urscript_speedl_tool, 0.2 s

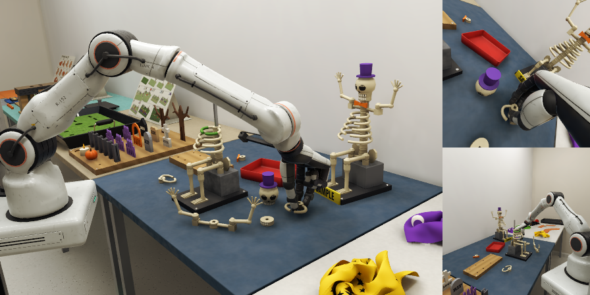R 178 509 1070, -2 100 -1, 63 2 78, 14, tips 22 48 176, 34 83 178, 9 84 178, -14 60 80, -31 59 73. Camera 542, -2 30 95, 100 7 0

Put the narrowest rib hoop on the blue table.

speedl(in_tool([0.003, -0.001, 0.054, -0.01, 0.00, -0.01]), a=5)
rq_move(255)
set_thumb([0.000, 0.000, 0.000])
set_index([0.000, 0.000, 0.000])
set_middle([0.000, 0.000, 0.000])
set_ring([0.000, 0.000, 0.000])
set_little([0.000, 0.000, 0.000])
